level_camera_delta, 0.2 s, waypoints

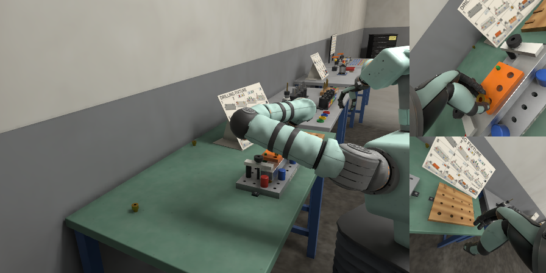R 624 363 1299, 0 100 1, -38 -1 93, 40, tips 13 13 104, 20 66 105, 5 66 105. L 264 459 1081, 0 100 0, 79 0 -62, 16, tips 13 -21 105, 21 -47 105, 5 -51 105. Base. Camera 589, -1 34 94, 100 4 0

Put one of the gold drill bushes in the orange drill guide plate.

R500500499500500500501t500500500i500500500m500500500 L499501500501500500485t501486496i498507497m500507497 B500500500
